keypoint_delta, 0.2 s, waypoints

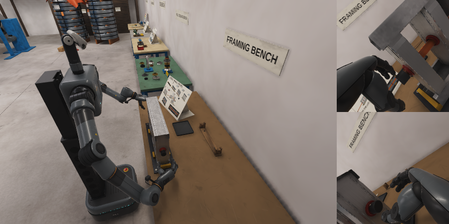R -40 825 658, -14 13 98, 99 -7 15, 60, tips 16 9 124, 27 85 125, 6 85 124, -13 40 66. L -200 805 1237, 38 92 6, -92 37 11, 65, tips 17 -6 123, 27 -87 125, 6 -88 125, -16 -88 121. Base. Camera 984, -2 57 82, 100 3 0

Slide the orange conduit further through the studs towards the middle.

R500500500495500499504499501t500500500i500500500m500500500r500501499 L489493500504497515495504503t500500500i500500500m500500500r500500500 B500500500
